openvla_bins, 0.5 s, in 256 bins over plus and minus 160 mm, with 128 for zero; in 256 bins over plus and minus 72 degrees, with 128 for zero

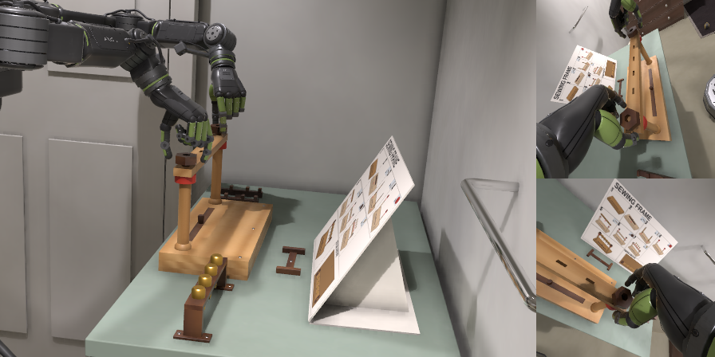R -160 -47 1365, -7 97 25, 99 10 -10, 36, tips 15 11 124, 15 82 125, 6 43 74, -10 40 66, -21 39 59. L -117 -129 1679, -8 96 26, -30 -27 92, 37, tips 15 -11 124, 15 -82 126, 6 -44 74, -10 -40 66, -22 -40 59. Base. Camera 547, 7 -96 -25

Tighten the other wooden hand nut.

127 128 127 133 54 108 97 128 128 128 128 128 128 128 128 128 128 128 128 128 128 128 128 129 128 134 55 109 99 128 128 128 128 128 128 128 128 128 128 128 128 128 129 129 128 128 128
